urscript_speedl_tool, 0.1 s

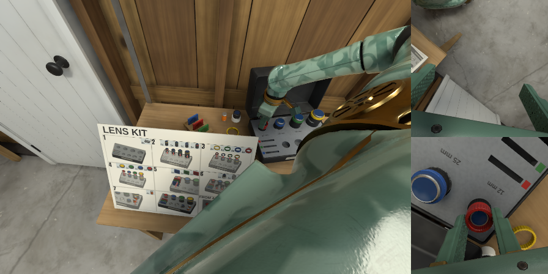R 231 566 468, 0 100 0, -57 0 -82, 32. L -414 317 -12, 0 100 -1, -91 -1 -42, 110. Base. Head -42 55. Camera 1444, 0 82 57, 100 0 0

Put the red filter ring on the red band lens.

speedl(in_tool([0.000, 0.000, 0.000, 0.00, 0.01, 2.20]), a=5) # right
rq_move(204) # right
speedl(in_tool([0.000, 0.000, 0.000, 0.00, 0.00, 0.00]), a=5) # left
rq_move(0) # left
set_base([0.000, 0.000, 0.00])
set_head([0.00, 0.00])
